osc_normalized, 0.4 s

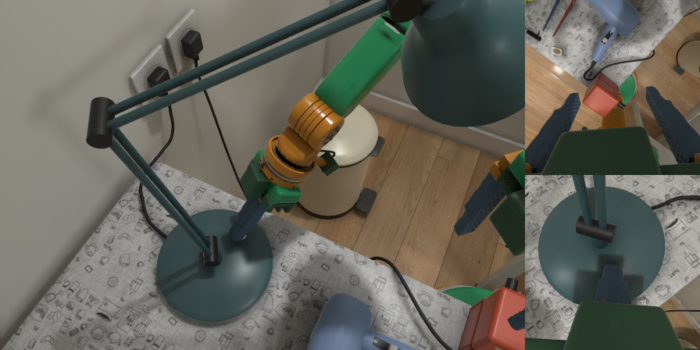R 528 -243 46, 54 10 -84, 7 -99 -8, 0. L 326 -32 276, 0 0 -100, 0 -100 0, 80. Camera 547 42 662, -11 -51 -85, -96 29 -4

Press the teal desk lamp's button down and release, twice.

[0.009, -0.002, 0.040, 0.000, 0.000, 0.000, 0.99, 0.004, 0.001, -0.002, 0.000, 0.000, 0.000, -1.00]
